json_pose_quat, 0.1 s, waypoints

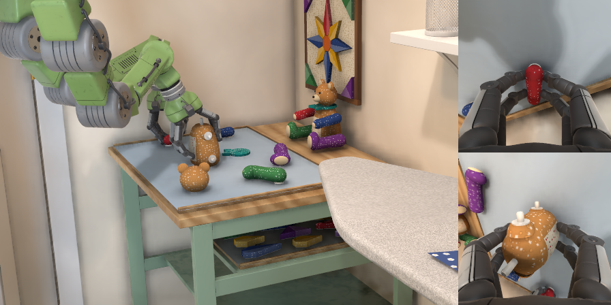R 481 181 63, 43 0 -90, -90 0 -43, 65, tips 19 -40 146, 18 42 146, -18 43 146, -18 -41 146. L 466 415 28, 12 6 -99, -83 56 -6, 18, tips 19 16 146, 18 -18 146, -18 -18 146, -18 17 145. Base. Camera -137 -1600 577, 35 90 -28, 93 -37 -4
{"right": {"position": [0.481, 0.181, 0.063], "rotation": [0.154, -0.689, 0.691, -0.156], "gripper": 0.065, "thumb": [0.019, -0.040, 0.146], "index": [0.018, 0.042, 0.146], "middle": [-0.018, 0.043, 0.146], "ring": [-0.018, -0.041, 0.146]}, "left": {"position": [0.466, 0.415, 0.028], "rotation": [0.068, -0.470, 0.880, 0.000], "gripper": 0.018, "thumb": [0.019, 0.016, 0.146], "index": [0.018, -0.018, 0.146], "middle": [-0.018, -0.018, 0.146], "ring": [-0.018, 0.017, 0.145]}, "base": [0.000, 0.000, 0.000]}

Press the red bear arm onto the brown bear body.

{"right": {"position": [0.486, 0.179, 0.078], "rotation": [0.156, -0.688, 0.691, -0.158], "gripper": 0.051, "thumb": [0.018, -0.006, 0.137], "index": [0.018, -0.011, 0.127], "middle": [-0.018, -0.009, 0.128], "ring": [-0.018, 0.009, 0.127]}, "left": {"position": [0.469, 0.409, 0.043], "gripper": 0.003, "thumb": [0.019, -0.007, 0.135], "index": [0.018, 0.014, 0.130], "middle": [-0.018, 0.015, 0.129], "ring": [-0.018, -0.014, 0.129]}}
